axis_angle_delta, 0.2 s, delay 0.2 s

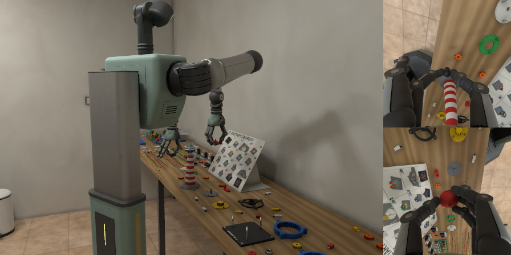R 520 -18 271, -1 0 -100, -86 50 0, 34, tips 0 -23 144, 23 16 145, 0 29 147, -23 16 145. L 525 298 159, 0 0 -100, 94 -33 0, 8, tips 0 14 144, 23 -80 145, 0 -12 145, -23 -88 141. Base. Camera -830 -944 602, 77 62 -15, 63 -78 -1

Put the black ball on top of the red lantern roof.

right position: -1.5 9.7 2.5; rotation: 0.82 0.58 0.01 0.2; gripper: 1.8; thumb: 0.0 1.3 -0.4; index: 0.0 -0.2 -0.1; middle: 0.0 -2.1 -0.6; ring: 0.0 -0.2 -0.1
left position: 0.0 0.0 0.0; gripper: 0.0; thumb: 0.0 -1.7 -0.8; index: 0.0 0.0 0.0; middle: 0.0 2.4 -1.2; ring: 0.0 -0.2 -0.1
base: 0.0 0.0 0.0
